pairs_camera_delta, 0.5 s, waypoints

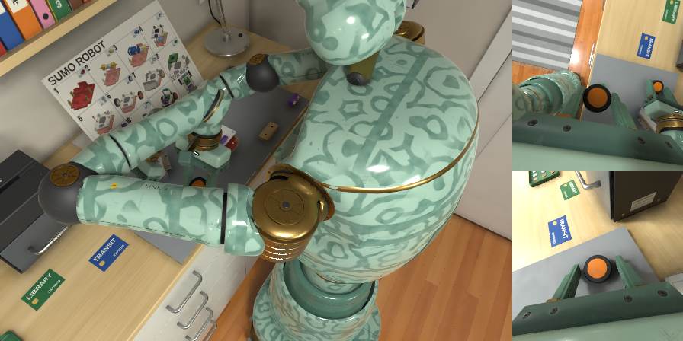R -342 63 1018, -48 83 27, -73 -55 40, 63. L -129 37 856, -18 78 59, -85 -43 31, 47. Base. Camera 897, 1 -58 -82

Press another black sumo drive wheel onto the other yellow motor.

R: position x=+0 y=-1 z=-2 rotation rx=-0.3 ry=+0.0 rz=+0.0 grip=-27 | L: grip=-10 | base forward=+0 left=+0 turn_left=+0.0
